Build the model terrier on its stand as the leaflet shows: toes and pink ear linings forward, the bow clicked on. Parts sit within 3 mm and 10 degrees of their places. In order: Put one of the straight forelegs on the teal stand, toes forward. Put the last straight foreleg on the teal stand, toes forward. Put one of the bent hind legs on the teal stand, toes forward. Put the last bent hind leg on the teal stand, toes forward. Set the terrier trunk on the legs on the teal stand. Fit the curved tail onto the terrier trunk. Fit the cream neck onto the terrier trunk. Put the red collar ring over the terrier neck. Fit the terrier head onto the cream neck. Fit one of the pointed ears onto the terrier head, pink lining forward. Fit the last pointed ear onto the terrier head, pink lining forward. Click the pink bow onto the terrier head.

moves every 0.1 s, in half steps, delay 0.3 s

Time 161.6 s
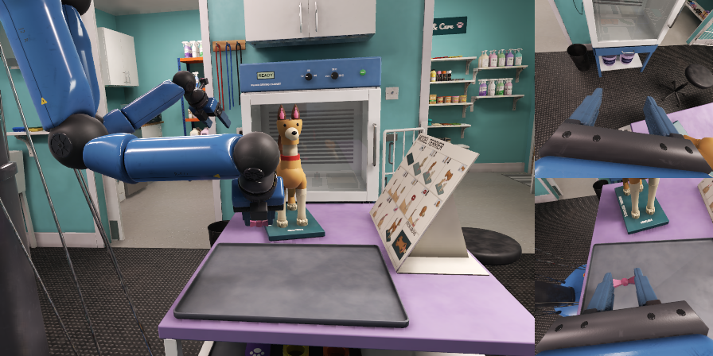C513 R494564437497570571600500504037e417518410 L455526593536564568588500453073e370520518

R521422571
R522424572501496502500
R523426574
R525428575
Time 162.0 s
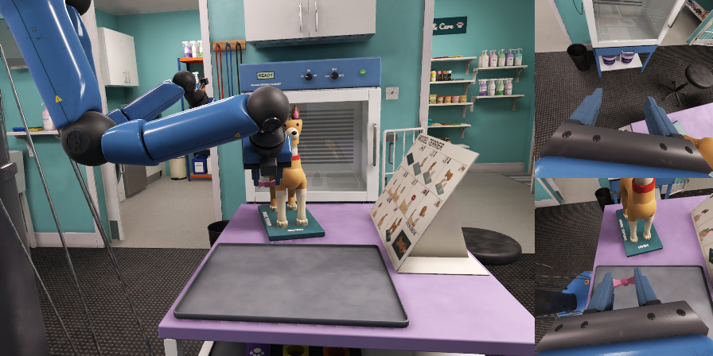C513 R498546452496570571600500506037e421517412 L455526593536564568588500453073e370520518

R525430575502498499500
R524430578
R526432580500498500500
R524436581500498500500
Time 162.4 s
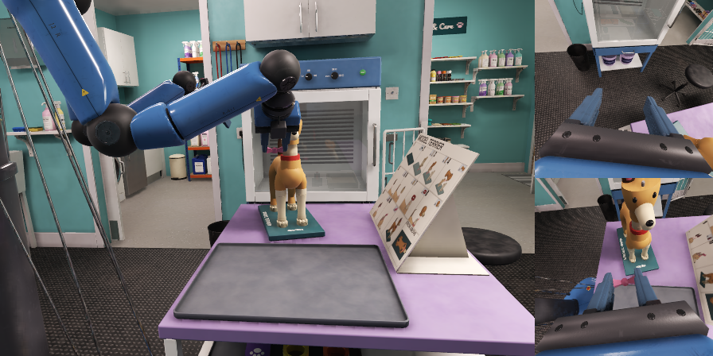C513 R504530469494570571600501508037e430514417 L455526593536564568588500453073e370520518

R525438582502498499500
R528446585502498499500
R527460584500498500500
R521488565
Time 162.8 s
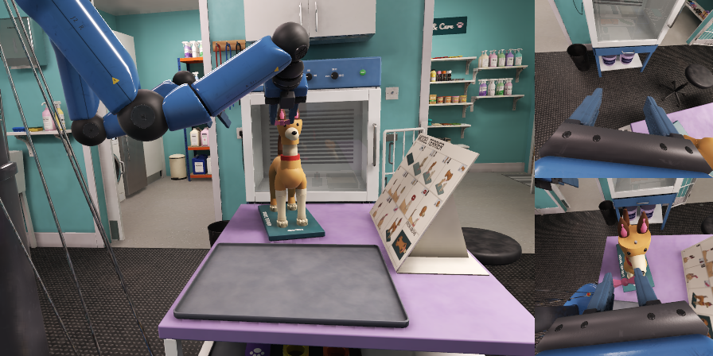C513 R510514489493570571600500510037e444507427 L455526593536564568588500453073e370520518

R514512540
R505514516
R500506503
hold
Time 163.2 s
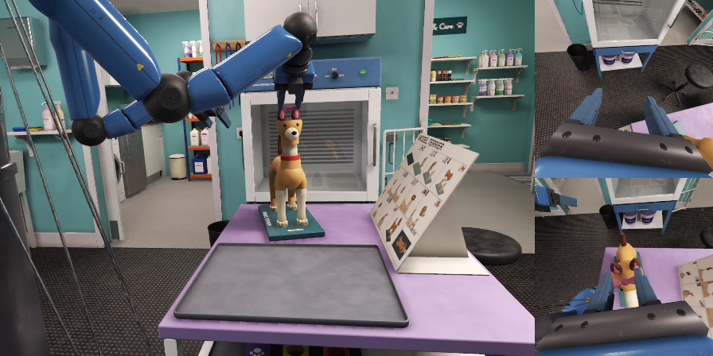C513 R515510503492570571599500511037e451500434 L455526593536565567588500453073e370520518

hold
hold
hold
R500508500
